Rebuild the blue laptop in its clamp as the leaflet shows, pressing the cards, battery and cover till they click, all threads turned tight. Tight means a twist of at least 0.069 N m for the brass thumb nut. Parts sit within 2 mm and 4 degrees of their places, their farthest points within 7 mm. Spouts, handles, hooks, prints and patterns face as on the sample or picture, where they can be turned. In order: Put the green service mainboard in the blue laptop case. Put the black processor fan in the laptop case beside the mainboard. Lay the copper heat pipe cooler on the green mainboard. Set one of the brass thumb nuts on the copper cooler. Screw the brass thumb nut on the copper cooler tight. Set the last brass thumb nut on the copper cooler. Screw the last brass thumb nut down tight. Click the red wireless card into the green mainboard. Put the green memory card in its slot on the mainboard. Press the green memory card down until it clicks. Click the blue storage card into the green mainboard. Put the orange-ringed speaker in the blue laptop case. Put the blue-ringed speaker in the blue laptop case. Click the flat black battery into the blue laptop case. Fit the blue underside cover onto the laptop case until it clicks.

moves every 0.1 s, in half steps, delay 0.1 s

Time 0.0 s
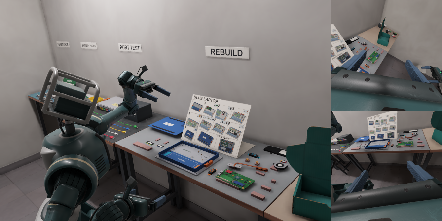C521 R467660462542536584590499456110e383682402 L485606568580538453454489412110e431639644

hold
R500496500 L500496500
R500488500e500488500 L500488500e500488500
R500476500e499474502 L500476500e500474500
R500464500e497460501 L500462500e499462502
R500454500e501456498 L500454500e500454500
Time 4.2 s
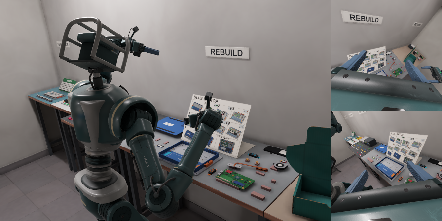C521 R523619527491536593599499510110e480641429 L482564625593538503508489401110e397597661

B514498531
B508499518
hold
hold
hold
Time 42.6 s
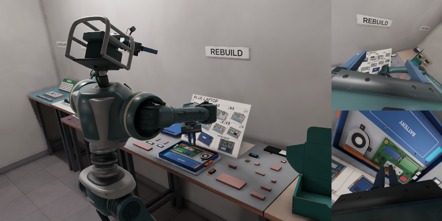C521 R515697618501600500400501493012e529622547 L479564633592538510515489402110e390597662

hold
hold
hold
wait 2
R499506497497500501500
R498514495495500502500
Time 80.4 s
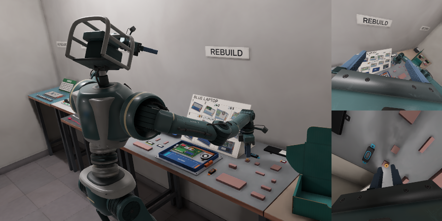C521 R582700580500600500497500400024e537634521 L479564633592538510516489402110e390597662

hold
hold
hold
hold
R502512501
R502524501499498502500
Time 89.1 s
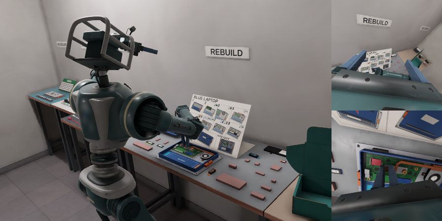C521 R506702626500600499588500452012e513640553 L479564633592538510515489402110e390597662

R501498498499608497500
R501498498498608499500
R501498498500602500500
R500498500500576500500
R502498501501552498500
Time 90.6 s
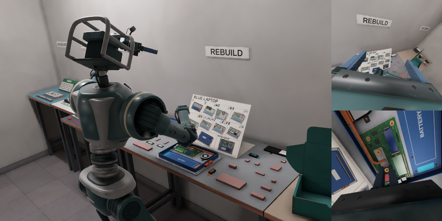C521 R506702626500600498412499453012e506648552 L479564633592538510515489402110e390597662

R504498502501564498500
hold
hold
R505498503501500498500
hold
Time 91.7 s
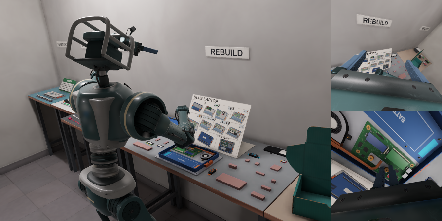C521 R506702626500600497401499490012e502651552 L479564633592538510515489402110e390597662

R500500500500500500507
hold
R500500500
R500500500500496500500
R501498503503464499500
R503498504503422499500
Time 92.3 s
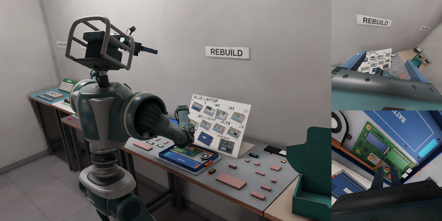C521 R506702626500600497401499489019e502651552 L479564633592538510515489402110e390597662

R504498502500398500500
R500500500499394502500e533474501
R498500499500392500500
R501500498500394500500
R500500500498394499500
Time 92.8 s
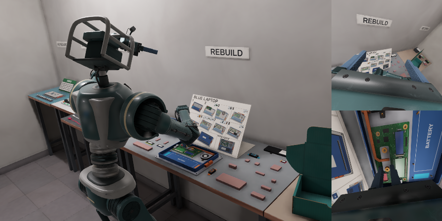C521 R506702626500600499443499418019e509646552 L479564633592538510515489402110e390597662

R500500500498392499500
R500500500499392502500
R500500500499394502500
R501500498499394502500
R498500499500392500500
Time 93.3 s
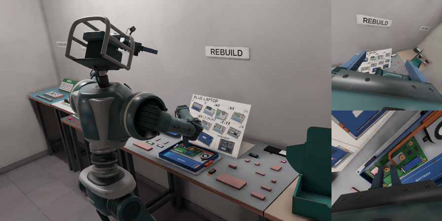C521 R506702626500600498536498407019e513641553 L479564633592538510515489402110e390597662

R500500500500392500500
R500500500499392502500
R500500500499394502500
R500500500500394500500
R500500500500392500500e504494500
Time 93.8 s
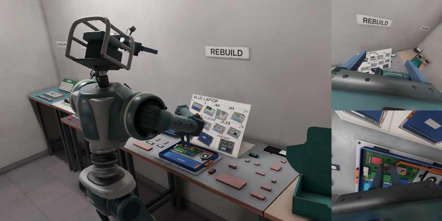C521 R506702626500600498598499478019e515637553 L479564633592538510515489402110e390597662

R500500500499392502500
R498500499499394502500
R500500500500394500500
R501500498499394502500
R500500500499392502500
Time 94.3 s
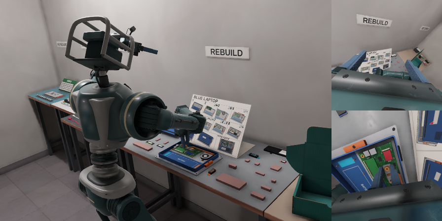C521 R506702626501600498573501569019e517634554 L479564633592538510515489402110e390597662

R500500500499392502500
R500500500500392500500
R500500500500394500500
R500500500499394502500
R500498500499394502500
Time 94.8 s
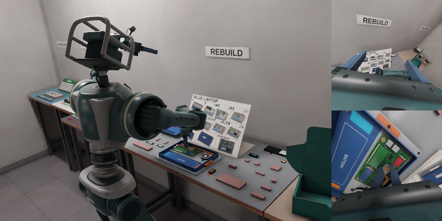C521 R506702626501600498493502600019e518631555 L479564633592538510515489402110e390597662

R500500500499392502500
R501500498499392502500
R500500500500394500500e500498500
R500500500500394500500
R498500499499396502500
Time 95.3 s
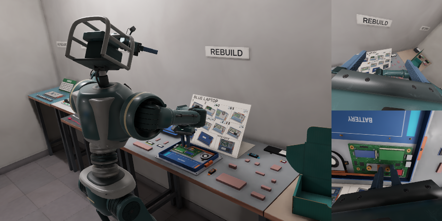C521 R506702626501600498409501541019e519629555 L479564633592538510515489402110e390597662

R500498500499428502500
R500500500500468500500
hold
hold
R500500500500500500489
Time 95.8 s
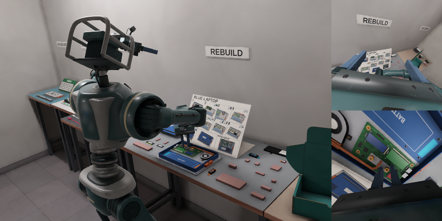C521 R506702626501600498400500490019e519628556 L479564633592538510515489402110e390597662

hold
hold
hold
R500500500500504500500
R500500500500538500496
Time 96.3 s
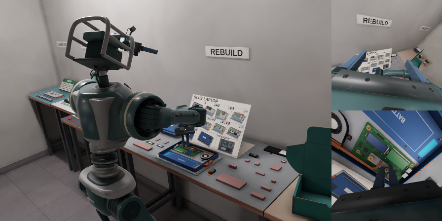C521 R506702626501600498400500490012e519628555 L479564633592538510515489402110e390597662

R500500500500580500500
R500500500500606500500
R502500501501612498500
R502500501501614498500
R503500499501614498500
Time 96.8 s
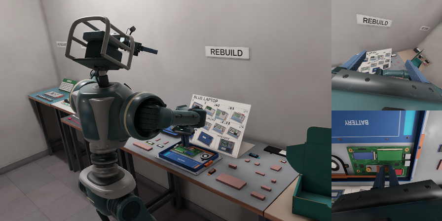C521 R506702626500600498423501564012e519629555 L479564633592538510515489402110e390597662

R504500500499612497500e496514496
R504500500499612497500
R505500498499614497500
R505500498499612497500
R505500498499612497500
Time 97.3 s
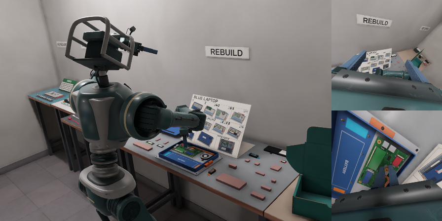C521 R506702627500600499516501599012e518632554 L479564633592538510515489402110e390597662

R504500496499612497500
R504500496499614497500
R504500496498614499500
R504500496498614499500e493518496
R504500496498614499500
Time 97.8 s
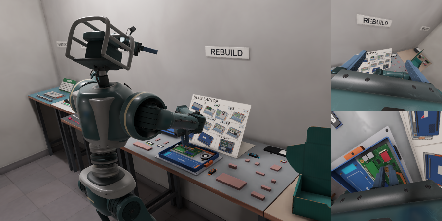C521 R506702627500600499593501538012e517635554 L479564633592538510515489402110e390597662

R503500495498612499500
R503500495498612499500
R502500496498612499500
R502500496498614499500
R502500496498614499500
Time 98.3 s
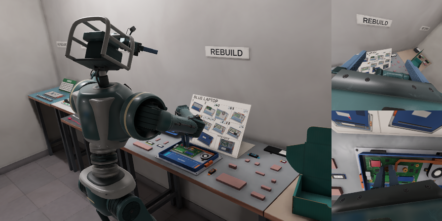C521 R506702627500600499580500440012e515639553 L479564633592538510515489402110e390597662

R501500498498610499500
R501500498498588499500e485516499
R498498499498558499500
R498498499500542500500
R500498500500538500500
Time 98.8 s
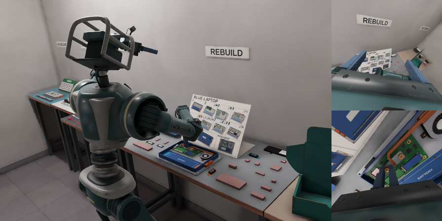C521 R506702626500600498515498401012e512642552 L479564633592538510515489402110e390597662

R500500500500536500500
R500500500500538500500
R500498500500562500500
R500498500500590500500
R499498502501608498500
